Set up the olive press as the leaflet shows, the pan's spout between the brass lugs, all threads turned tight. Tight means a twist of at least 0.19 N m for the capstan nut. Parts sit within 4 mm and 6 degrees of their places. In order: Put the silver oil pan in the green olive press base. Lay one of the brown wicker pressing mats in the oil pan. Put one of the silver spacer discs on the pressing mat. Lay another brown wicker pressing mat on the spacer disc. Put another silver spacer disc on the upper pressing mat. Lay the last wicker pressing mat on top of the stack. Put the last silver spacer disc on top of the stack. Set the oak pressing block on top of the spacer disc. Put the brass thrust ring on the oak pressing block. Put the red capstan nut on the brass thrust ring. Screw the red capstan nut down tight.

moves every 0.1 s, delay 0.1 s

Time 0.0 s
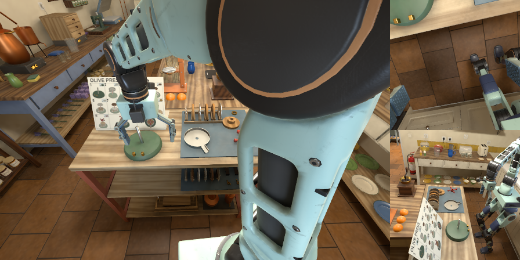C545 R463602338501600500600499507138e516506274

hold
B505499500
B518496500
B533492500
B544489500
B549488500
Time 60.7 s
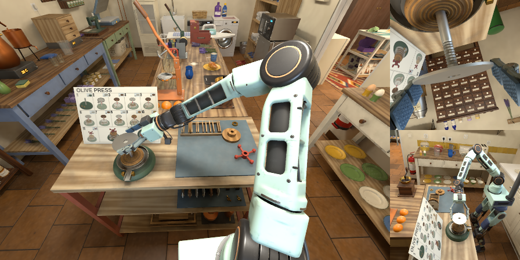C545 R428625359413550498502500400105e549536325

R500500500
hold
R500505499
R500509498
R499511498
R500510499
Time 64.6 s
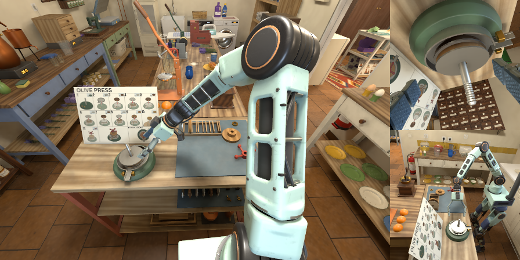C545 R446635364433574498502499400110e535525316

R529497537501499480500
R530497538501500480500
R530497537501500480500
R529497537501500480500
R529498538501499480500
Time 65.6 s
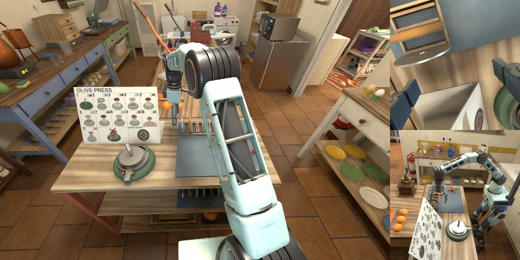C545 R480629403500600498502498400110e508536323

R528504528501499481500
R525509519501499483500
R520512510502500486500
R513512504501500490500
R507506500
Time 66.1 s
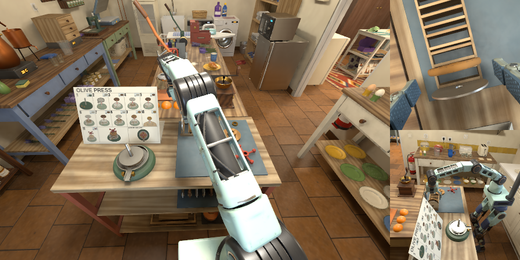C545 R493632414529596499502498400110e500553332

hold
hold
hold
R499510501502500500511
R500520502
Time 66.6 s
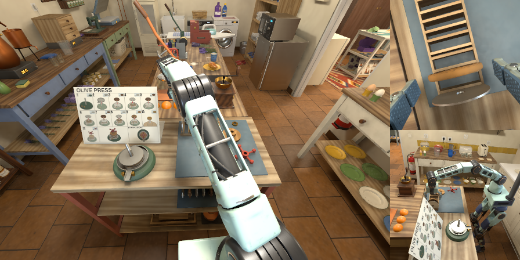C545 R494633414531595499502498400110e499554332

R500527501501500500500
R500529500e501507504
R499525500
R500519500
R500510500
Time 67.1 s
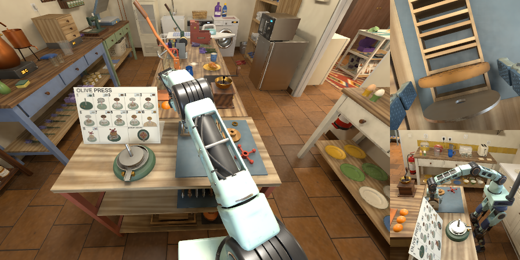C545 R494647414531595500502500400121e499558334

R500503500
hold
hold
R500500500500500500468
hold
hold
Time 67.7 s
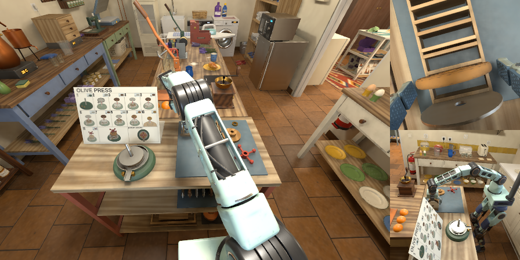C545 R494649414531595501502500400116e499558334

hold
hold
hold
R500493500
R500482500
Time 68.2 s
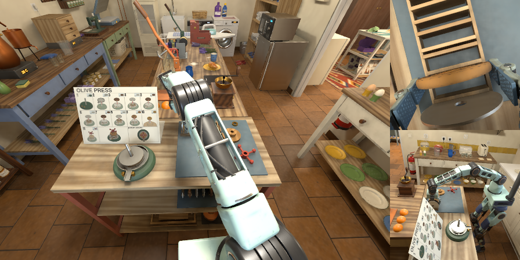C545 R494649414531595500502500400099e499558334

R500468500500500504500
R499458500500500509500
R499453500500500514500
R499454500499500516500
R495460496499500518500
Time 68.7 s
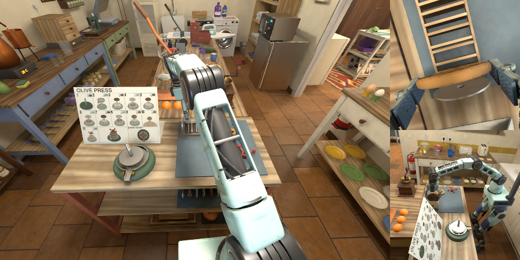C545 R494629414517599501502501400099e505548331

R487471488499500519500
R478484479499500518500
R472494473499500518500
R468500469499500519500
R469500468499500519500
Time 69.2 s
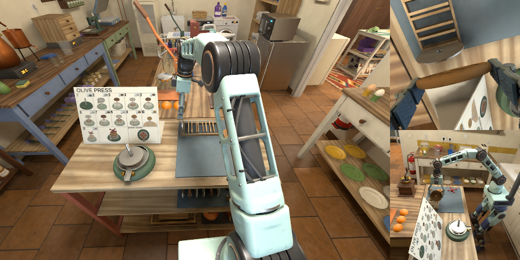C545 R483619405483598501502501400099e517533323

R469500468499500519500
R468501469498500519500
R468501469498500518500
R469501469499500518500
R470500468499500519500
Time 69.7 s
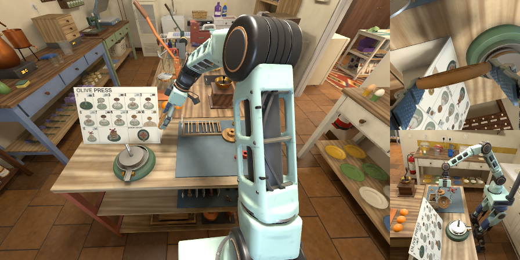C545 R465620388450587500502501400099e525523313

R469501468499500519500
R470501470499500518500e522501501
R469501469499500519500e524505505
R470500469499500519500
R469501468499499519500
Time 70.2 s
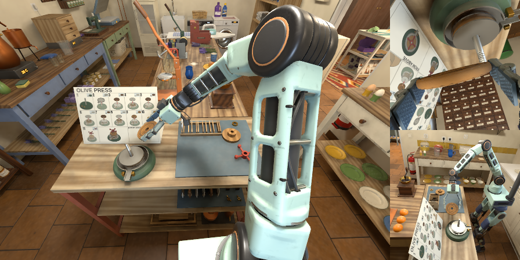C545 R448620371423564500501501400099e536521311

R469502471499499518500
R469504476499500518500
R473506484499500515500
R478508492499500511500
R485507498500500507500
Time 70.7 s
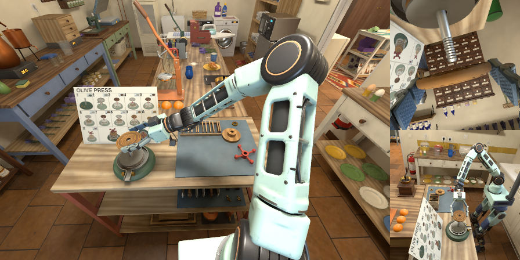C545 R431622358408538499501500400099e548533322

R493504500500500503500
hold
hold
hold
R501505500
R501510500
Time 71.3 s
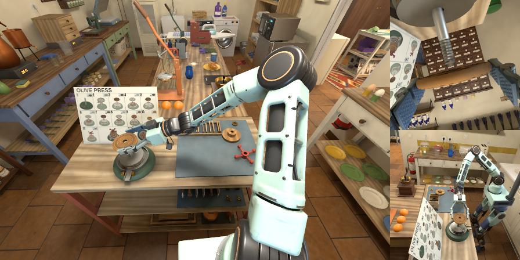C545 R429624358406534499501500400099e549539327

R501511500
R500511500
R500516499
R500522500
R500529500
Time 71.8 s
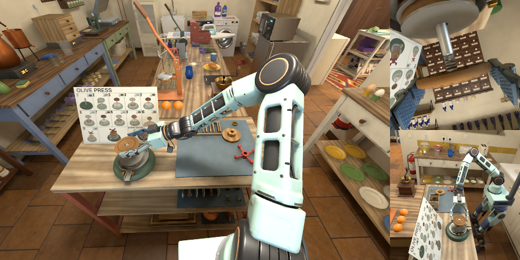C545 R429630358406534499501500400099e550545331

R500533499
R500528499
R501519500
R501510500
hold
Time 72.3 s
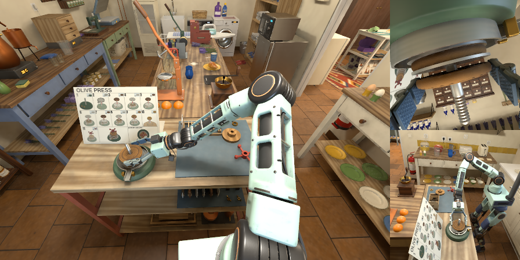C545 R429645358406534499501500400099e551557337

hold
R500500500500500500500
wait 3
R500500500500500500510
R500500500500500500505
hold
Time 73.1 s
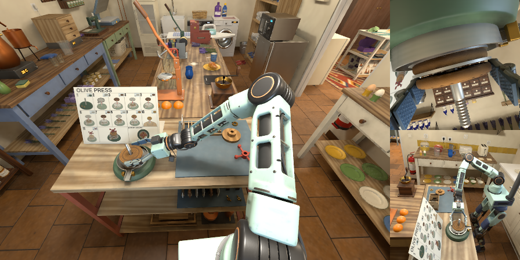C545 R429645358406534499501501400102e551558338

hold
R502497500500500499500
R509488500499500497500
R518480500499500494500
R525478501500500489500
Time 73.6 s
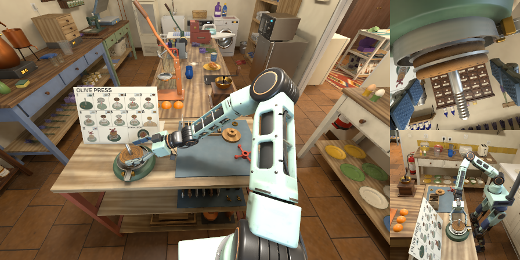C545 R432642358407537499501500400105e551554336

R527481503501499484500
R527485509502500481500
R525490516503501481500
R521494523503502481500
R519496528504502482500
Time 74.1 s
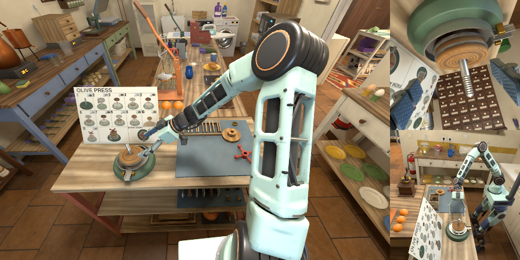C545 R446634363422563502500502400105e541527318

R518496530505502481500
R519496530505502481500
R518496529505502481500
R519496529505503481500
R519496529506503481500
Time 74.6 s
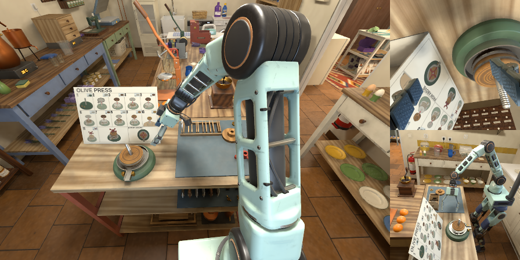C545 R457631379448585510498510401105e524520309

R519496529506502481500
R519497529505502481500
R519497529505503482500
R519497529505503481500
R519497528505502481500
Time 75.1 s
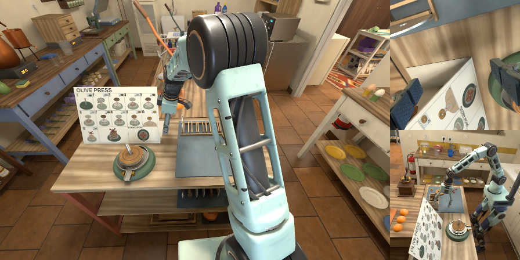C545 R469629394480596519498519402105e510521308

R519497529506502481500
R520499528505502481500
R519504522504503482500
R518510516503503484500
R515512509502502488500
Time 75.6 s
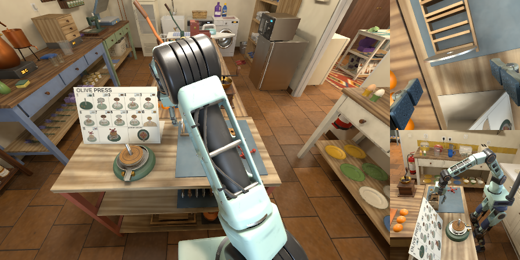C545 R480628408514595526501526403105e497529311

R511510504501502492500
R506505502
R501502500
hold
hold
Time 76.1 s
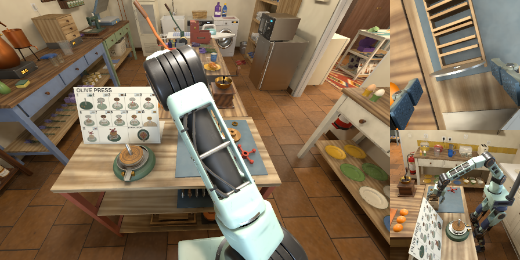C545 R484631409524593527501527404105e492534313

R500510502500500500517
R501521505
R501530508
R500531508501500500500
R500526507
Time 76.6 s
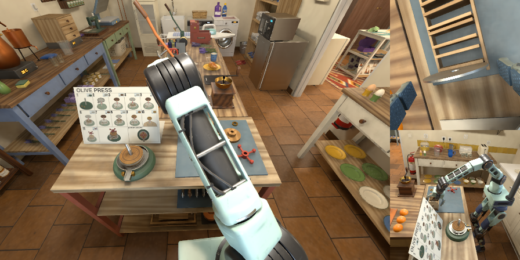C545 R484641412524593526501527404122e490538317

R500519505
R500511503
hold
hold
hold
R500500500500500500472
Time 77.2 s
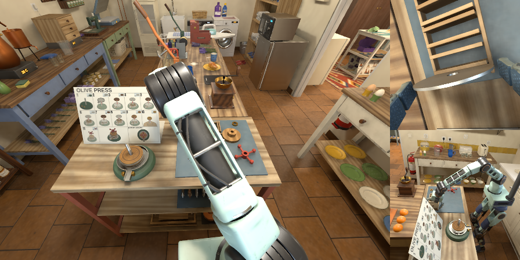C545 R484648414524593527501528404122e489544320

hold
hold
hold
hold
hold
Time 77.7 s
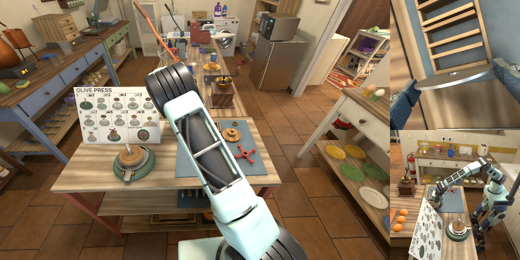C545 R484648414524593528502528404109e489543320

R500494498e505495500
R500483495
R501469493500499503500
R500458489500498508500
R500454487499497512500
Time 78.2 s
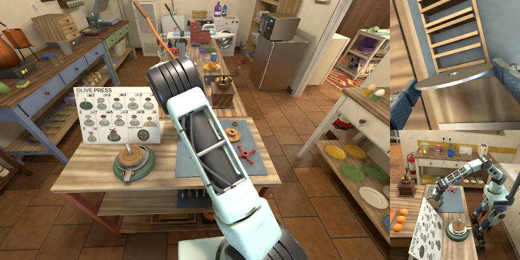C545 R484642412523593528502528404109e492538317

R499453487499496515500
R496459486498495516500
R491468483498496517500
R484482479497497518500
R478493476496497518500
